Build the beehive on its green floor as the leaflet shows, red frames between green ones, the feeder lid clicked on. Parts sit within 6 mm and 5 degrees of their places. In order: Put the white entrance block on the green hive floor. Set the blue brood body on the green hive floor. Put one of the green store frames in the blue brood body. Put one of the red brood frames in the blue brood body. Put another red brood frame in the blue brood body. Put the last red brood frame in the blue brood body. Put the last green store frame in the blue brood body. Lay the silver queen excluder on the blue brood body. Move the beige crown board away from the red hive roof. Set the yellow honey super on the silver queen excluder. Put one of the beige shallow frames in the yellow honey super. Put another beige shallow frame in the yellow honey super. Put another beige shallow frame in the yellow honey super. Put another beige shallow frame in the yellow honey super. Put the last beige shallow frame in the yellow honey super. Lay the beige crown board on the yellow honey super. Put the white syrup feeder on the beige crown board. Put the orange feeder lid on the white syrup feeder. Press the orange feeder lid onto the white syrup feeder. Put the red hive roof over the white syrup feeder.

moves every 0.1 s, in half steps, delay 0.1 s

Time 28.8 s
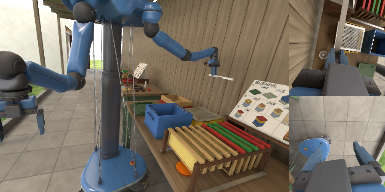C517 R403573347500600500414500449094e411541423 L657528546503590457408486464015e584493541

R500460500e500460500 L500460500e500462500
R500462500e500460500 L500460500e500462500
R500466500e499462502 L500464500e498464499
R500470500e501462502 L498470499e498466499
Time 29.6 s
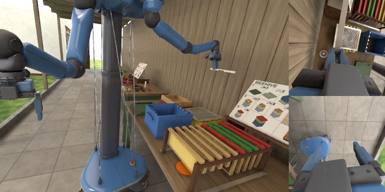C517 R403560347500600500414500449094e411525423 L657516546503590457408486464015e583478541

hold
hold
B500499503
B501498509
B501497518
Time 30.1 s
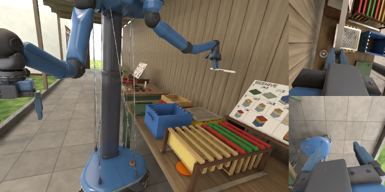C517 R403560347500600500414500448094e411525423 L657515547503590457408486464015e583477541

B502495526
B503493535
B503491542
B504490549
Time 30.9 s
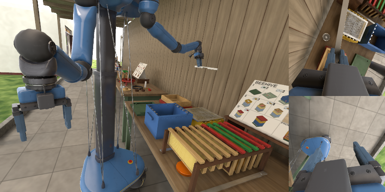C517 R441560333500600500431500427094e431525407 L632515594514590459421486441015e560477571

B506485575
B507485577
B507485579
B507484580
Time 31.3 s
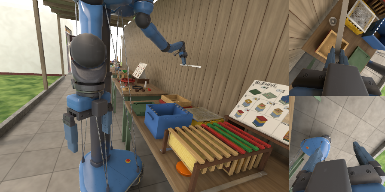C517 R472560329500600500448500415094e444525400 L605515624522590463435486426015e542477585

B506484580
B506485580
B506485578
B507485575
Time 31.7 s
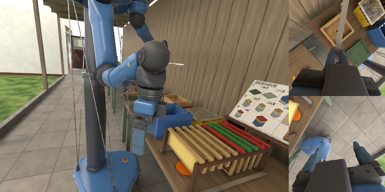C517 R513560334500600500473500404094e469525395 L560515654531590471458486411015e507477600

B506486571
B505487567
B505488563
B505489557
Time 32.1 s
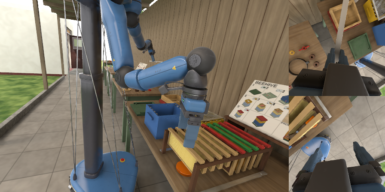C517 R540560344500600500492500400094e483525395 L525515667536590477476486404015e486477604

B504490549
B503491543
B502493535
B502495528
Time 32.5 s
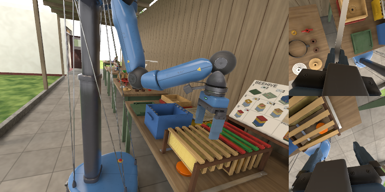C517 R560560356500600500508500400094e496525398 L494515673540590483491486401015e466477604

B502496519
B501498511
hold
hold
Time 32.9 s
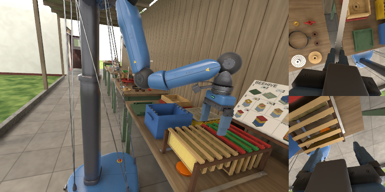C517 R568560362500600500515500401094e501525399 L482515674541590486498486401015e458477604

hold
hold
L521526510500484500500
L545554521502466500500
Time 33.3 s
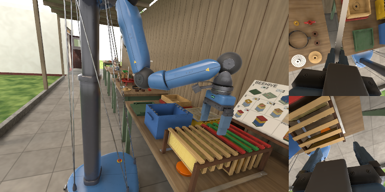C517 R568560362500600500514500401094e501525399 L482515674541590486497486401015e458477604

L563576523502452500500
L571586520504442502500
L575590507504436502500
L574586493504436502500
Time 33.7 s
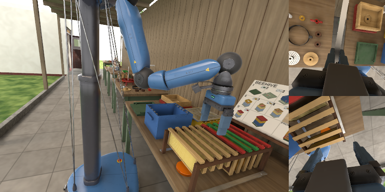C517 R568560362500600500514500401094e501525399 L494531678542591501531487406015e464487598

L570582478504438502500
L566578462504438502500
L560574446502438502500
L554570433502438502500
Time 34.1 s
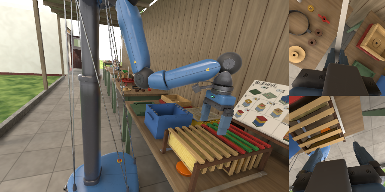C517 R568560362500600500514500401094e501525399 L510550674534591523572490431015e473505583

L546566416502440504500
L537558403500444504500
L523550392500450502500
L513544386500456502500
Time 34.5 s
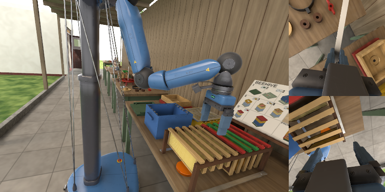C517 R568560362500600500514500401094e501525399 L521564656518591537595493470015e477518562

L504538383500460502500
L496532382500464504500
L489530378498470504500
L484528379498474502500
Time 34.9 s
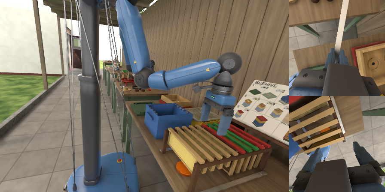C517 R568560362500600500514500401094e501525399 L522573630504591541600496500015e473527541

L479526378498478502500
L475526378498482502500
L472526381498484502500
L470528381498484502500
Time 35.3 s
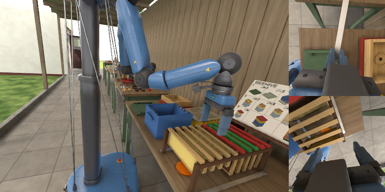C517 R568560362500600500514500401094e501525399 L517579603495591541598498518015e462530524

L468530381498488500500
L466534381498490500500
L466540383498492502500
L464548387496492502500
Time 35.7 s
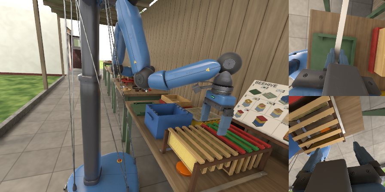C517 R568560362500600500514500401094e501525399 L509586573489591540596499528015e442529513

L465558393496494500500
L466568399496496500500
L470584417
L478596436498498500500
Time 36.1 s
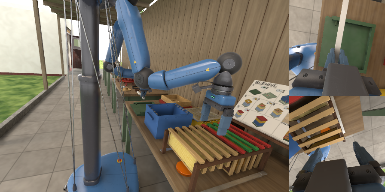C517 R568560362500600500514500401094e501525399 L501599551487591539595500532015e432526518

L487588459
L495568478
L499538492
hold
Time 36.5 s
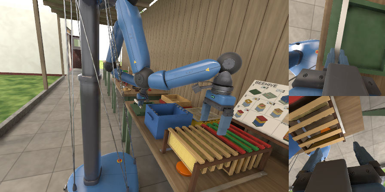C517 R568560362500600500514500401094e501525399 L499615543486591539595500533015e435527521

hold
hold
L499514506502500502500
L499530510504502503500
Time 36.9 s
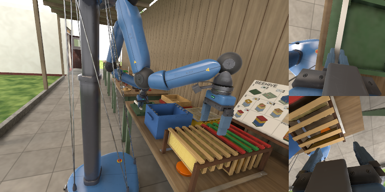C517 R568560362500600500514500401094e501525399 L499617543487591538594500533015e436527521

L502528504
L502518496
L500514496498500500500
L500516500496498498500
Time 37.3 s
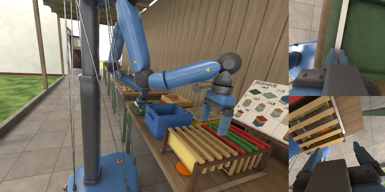C517 R568560362500600500514500401094e501525399 L499623544485591540595501532015e439528521

L500514502
L500508502
hold
hold
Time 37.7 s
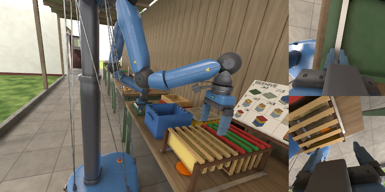C517 R568560362500600500514500401094e501525399 L499625544486591538594501533015e440528521

L500500500
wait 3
R500500500500500500460 L500500500500500500517
R500500500500500500460
R500500500500500500460
hold
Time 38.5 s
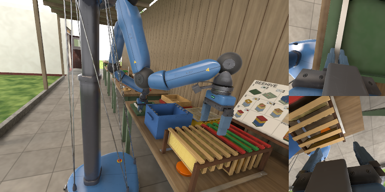C517 R568560362500600500514500401094e501525399 L499625544486591538594501533023e440528521

R500498500500500500460
R500498500500500500466
hold
hold
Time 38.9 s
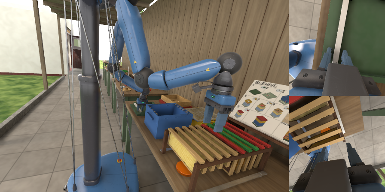C517 R568560362500600500514500401043e501525399 L499625544486591538594501533032e440528521

L500486500
L498454500
R502492502495498491500 L500434500498506500500
R509476507483496472500 L505436495496516500500
